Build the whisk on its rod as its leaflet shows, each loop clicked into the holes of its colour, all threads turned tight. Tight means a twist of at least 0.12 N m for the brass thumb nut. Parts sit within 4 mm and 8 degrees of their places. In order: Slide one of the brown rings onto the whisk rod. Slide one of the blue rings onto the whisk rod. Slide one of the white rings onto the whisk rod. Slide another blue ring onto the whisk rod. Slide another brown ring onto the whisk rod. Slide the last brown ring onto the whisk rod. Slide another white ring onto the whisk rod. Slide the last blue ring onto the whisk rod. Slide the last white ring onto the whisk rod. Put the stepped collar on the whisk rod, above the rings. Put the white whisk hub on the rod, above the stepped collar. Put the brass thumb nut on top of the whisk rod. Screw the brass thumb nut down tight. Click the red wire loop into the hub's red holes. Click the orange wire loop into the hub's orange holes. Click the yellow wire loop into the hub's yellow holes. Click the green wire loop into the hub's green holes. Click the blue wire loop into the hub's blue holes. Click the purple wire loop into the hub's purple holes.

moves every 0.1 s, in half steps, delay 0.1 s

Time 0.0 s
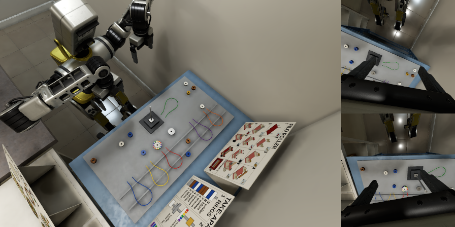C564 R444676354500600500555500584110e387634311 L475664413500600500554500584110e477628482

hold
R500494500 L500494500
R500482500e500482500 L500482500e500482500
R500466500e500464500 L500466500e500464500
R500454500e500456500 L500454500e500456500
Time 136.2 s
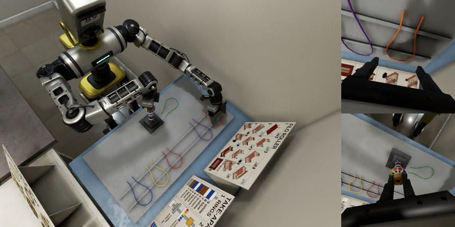C564 R485696356500600500513500599021e424649317 L586732360535587464571500571098e520693433

R500500500500522500500
R500500500500540500500
R500500500500530500500
hold
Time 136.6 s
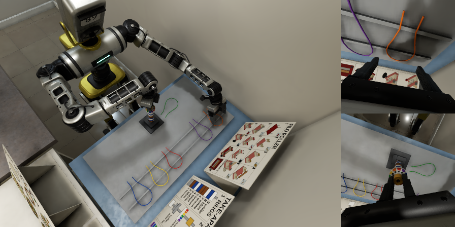C564 R485696356500600500530500595022e424649317 L586732360535587464571500571098e520693433

hold
R500500500500502500514
hold
hold
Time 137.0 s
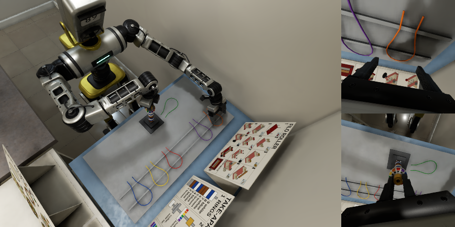C564 R485696356500600500532500595035e424649317 L586732360535587464571500571098e520693433

hold
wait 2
R500500500500500500478
hold
hold
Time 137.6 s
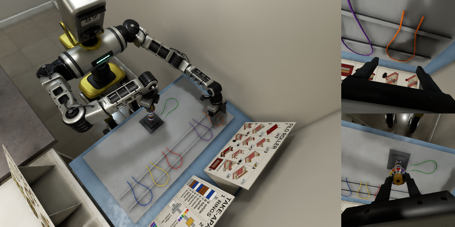C564 R485696356500600500533500594022e424649317 L586732360535587464571500571098e520693433

hold
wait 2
R500500500500542500500e498488502
R500500500500584500500
R500500500500600500500
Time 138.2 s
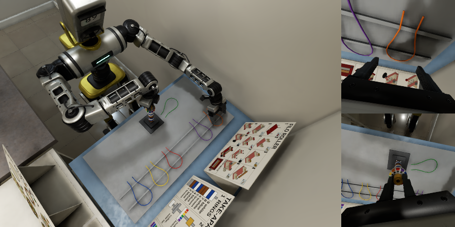C564 R485696356500600500553500585022e424647318 L586732360535587464571500571098e520693433

R500500500500600500500
R500500500500600500500e496484501
R500500500500474500500
hold
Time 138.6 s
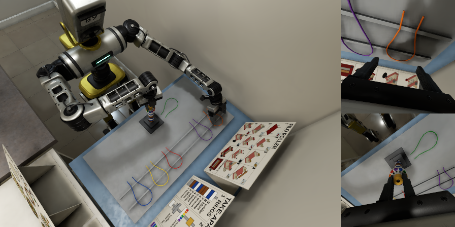C564 R485696356500600500593500537022e424646318 L586732360535586464571500571098e520693433

hold
hold
hold
R500500500500522500500
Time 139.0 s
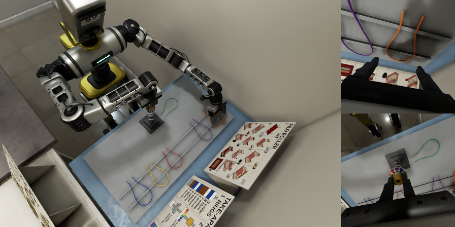C564 R485696356500600500579500561022e424646318 L586732360535587464571500571098e520693434

R500500500500540500500
R500500500500528500500
hold
R500500500500504500500
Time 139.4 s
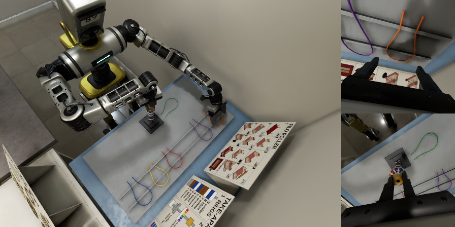C564 R485696356500600500589500546022e424646318 L586732360535587464571500571098e520693434

hold
hold
R500500500500522500500
R500500500500540500500
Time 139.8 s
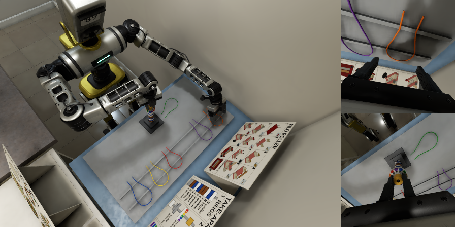C564 R485696356500600500590500543022e424646318 L586732360535587464571500571098e520693433

R500500500500530500500
hold
hold
R500500500500522500500
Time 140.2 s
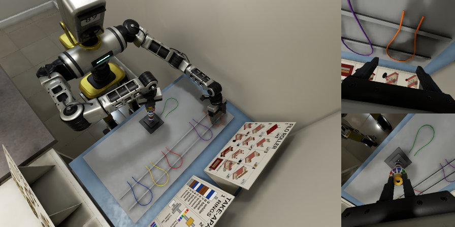C564 R485696356500600500596500527022e424646318 L586732360535587464571500571098e520693433

R500500500500540500500
R500500500500528500500
hold
R500500500500500500504
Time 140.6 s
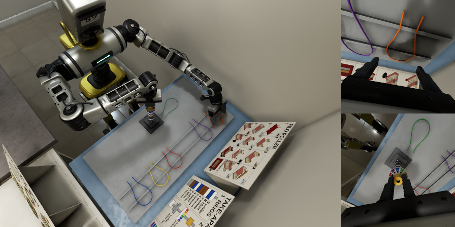C564 R485696356500600500600500508021e424645318 L586732360535587464571500571098e520693433

hold
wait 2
R500500500500522500500
R500500500500540500500
R500500500500528500500
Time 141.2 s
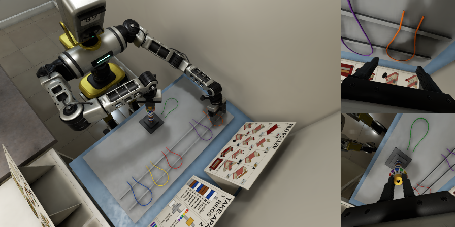C564 R485696356500600500600500497021e424645318 L586732360535587464571500571098e520693434

hold
hold
R500500498500502500515
hold
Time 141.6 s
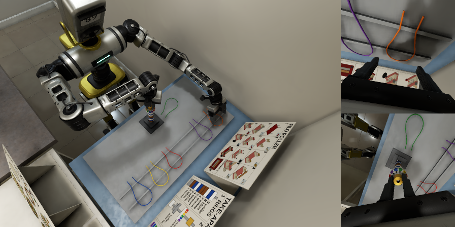C564 R485696356500600500599500490021e424645318 L586732360535587464571500571098e520693433

hold
hold
hold
hold
R500474500e499480506
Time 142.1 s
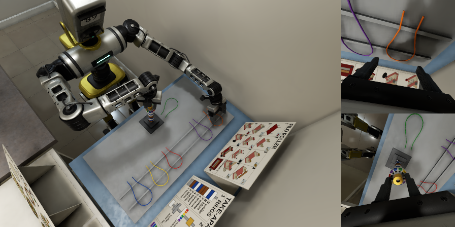C564 R485696356500600500599500489036e424645318 L586732360535587464571500571098e520693433

R503454494498498500540
R521476465490486498540
R539512434485472495540
R549542418481466492522
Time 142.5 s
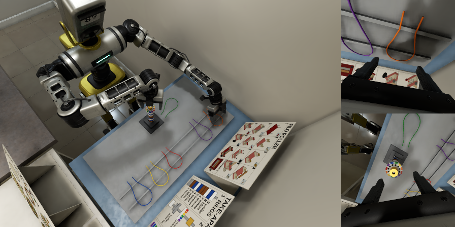C564 R489691348502600494600498500093e424642319 L586732360535587464571500571098e520693434

R549562414479466492500
R551568414479464492500e509530498
R551568414479464492500e507530497
R552568412477464491500e509538498
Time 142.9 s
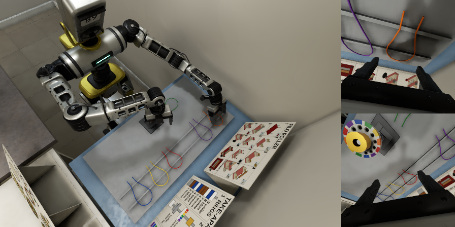C564 R501705329511597480596495527098e425649318 L586732360535587464571500571098e520693434

R553568415477464491500e508542500
R553568415479464492500e513540505
R553568415479464492500
R553566417480464490500
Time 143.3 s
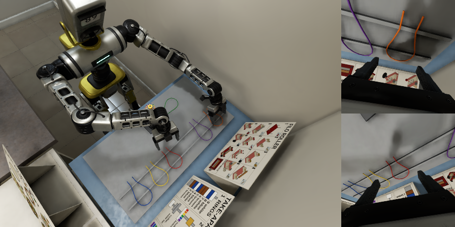C564 R512721310523593470585496553098e428659319 L586732360535587464571500571098e520693434

R550564422480466490500
R540550439483474493500
R528534459489482496500
R514516478493490497500
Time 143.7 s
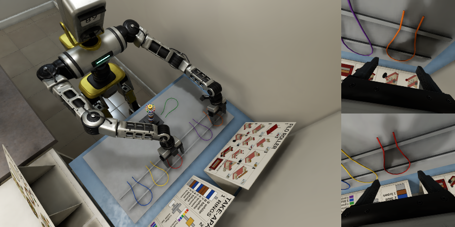C564 R521732296533587465572500569098e432669323 L586732360535587464571500571098e520693434

hold
hold
hold
R509518496
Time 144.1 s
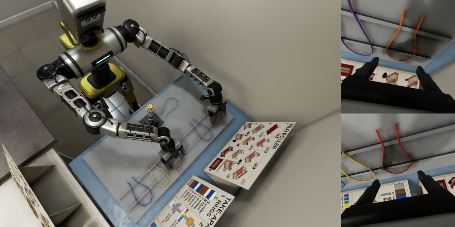C564 R521732295535587464571501571098e432669323 L586732360535587464571500571098e520693434

R518534491502500498500
R518538493
R513534494
R507526497
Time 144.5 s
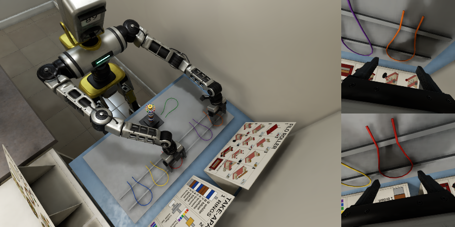C564 R524740293535587465571499571098e437676330 L586732360535587464571500571098e520693433

R502518500
R500508500
R500504502
hold
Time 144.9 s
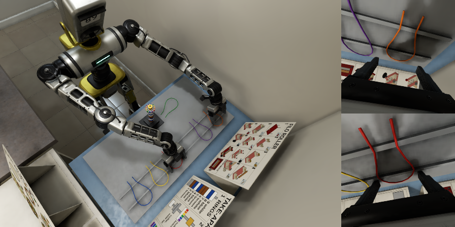C564 R525742293536587465571499571098e438677332 L586732360535587464571500571098e520693433

R500500500500500500460
R500500500500500500460
R500500500500500500460
R500500500500500500490
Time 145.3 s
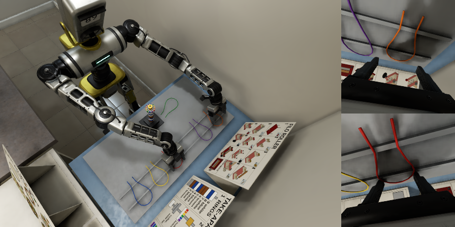C564 R525742293536587465571499571075e438678332 L586732360535587464571500571098e520693434

R500500500500500500490
R500500500500500500490
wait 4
R498476502
R495450505498498498500e475456459
R492434511498490491500e457442439
R489430516497484485500e444446432
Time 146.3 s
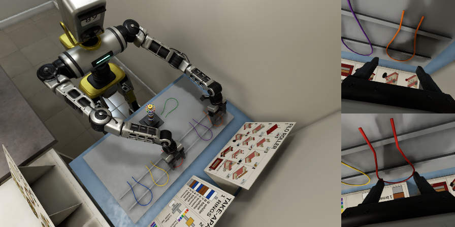C564 R524733295539585465568498573075e432670324 L586732360535587464571500571098e520693433

R488428520494480478500
R485430524489472471500
R486432528488466465500
R486434532489464463500
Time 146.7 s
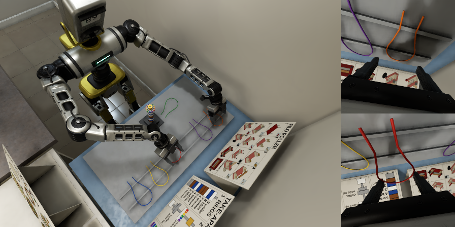C564 R520718300563572469551492585075e416661310 L586732360535587464571500571098e520693433

R486434532487464463500
R485434534487464463500
R483434535489462463500
R481436535491462464500
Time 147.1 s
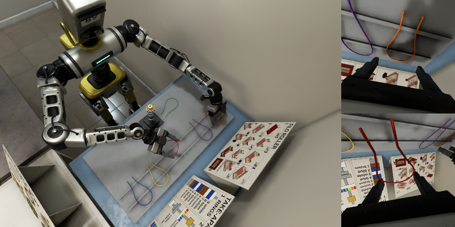C564 R517703307587548485523490597075e400662302 L586732360535587464571500571098e520693433

R481438535493464462500
R479438537497464463500
R476440538501462464500
R474442538503462464500
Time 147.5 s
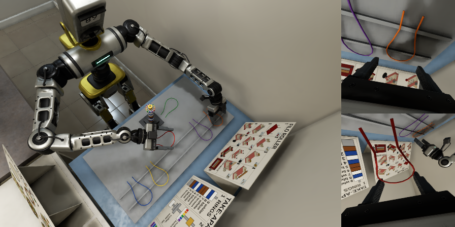C564 R512689316597521510492491599075e388667300 L586732360535587464571500571098e520693433

R474444540505462464500
R472448539509460465500
R470448539511460465500
R470452537515460466500
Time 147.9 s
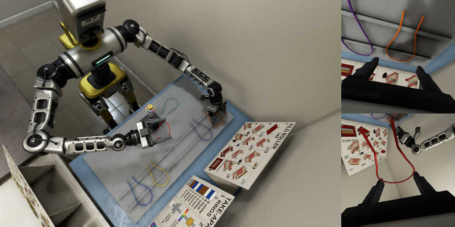C564 R506677324592494539460492591075e384670299 L586732360535587464571500571098e520693434

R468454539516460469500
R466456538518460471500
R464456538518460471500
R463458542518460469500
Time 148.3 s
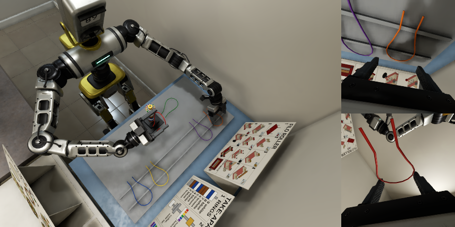C564 R498667333572468562433493574075e387674300 L586732360535587464571500571098e520693434

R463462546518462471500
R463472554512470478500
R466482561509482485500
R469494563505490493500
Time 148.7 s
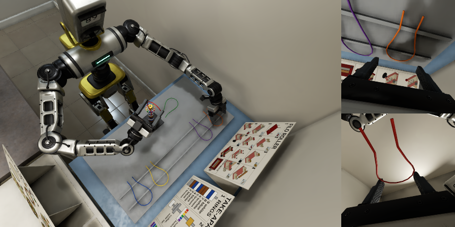C564 R490660345550451571418499557065e391678302 L586732360535587464571500571098e520693433

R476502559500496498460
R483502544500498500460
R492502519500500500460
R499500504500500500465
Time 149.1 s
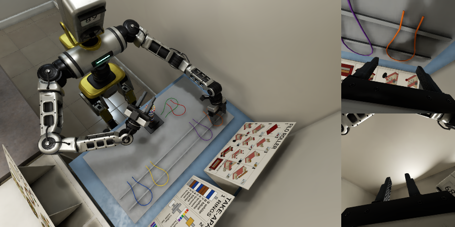C564 R486661354548450572417500555025e389681302 L586732360535587464571500571098e520693433

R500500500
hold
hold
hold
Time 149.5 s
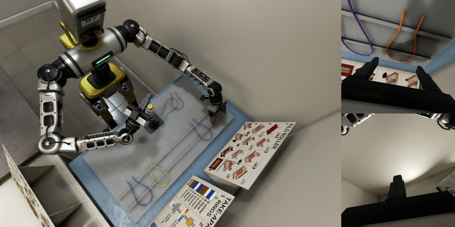C564 R486661354548450572417500555000e389681302 L586732360535587464571500571098e520693433

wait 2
R516482489498508502540 L496500489503488507500
R536462474497518506540 L488502479505474515500
R552442461496528509540 L475502473508464522500
R566428452494536511540 L459504478511454529500
